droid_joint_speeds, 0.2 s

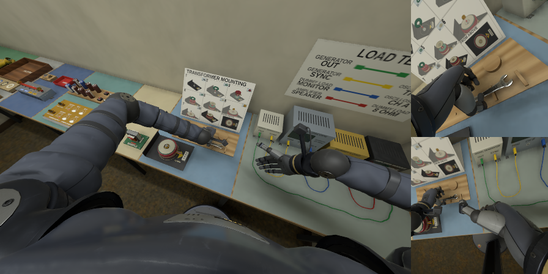R joints 53 75 -82 139 59 -52 125, 342 -150 227, -14 80 -58, 60 -40 -70, 30, tips 86 61 87, 21 106 124, 4 107 125, -13 107 121, -29 103 103. L joints 72 18 -123 85 23 -49 101, 537 52 31, 0 2 -100, -99 17 0, 11, tips 17 -28 106, 17 -66 108, 7 -43 74, -10 -40 66, -22 -40 59. Torso joints 854. Base. Head 10 57. Camera 119 11 731, 53 9 -84, 17 -99 0

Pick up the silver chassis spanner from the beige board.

[0.00, 0.01, 0.00, 0.00, 0.01, 0.01, -0.01, 0.69, 0.000, 0.000, 0.000, 0.000, 0.000, 0.000, 0.000, 0.000, 0.000, 0.000, 0.000, 0.000, 0.000, 0.000, 0.000, -0.11, 0.02, 0.00, -0.01, -0.15, 0.13, 0.02, 0.88, 0.000, 0.000, 0.000, 0.000, 0.000, 0.000, 0.000, 0.000, 0.000, 0.000, 0.000, 0.000, 0.000, 0.000, 0.000, 0.000, 0.000, 0.000, 0.00, 0.00, 0.00]
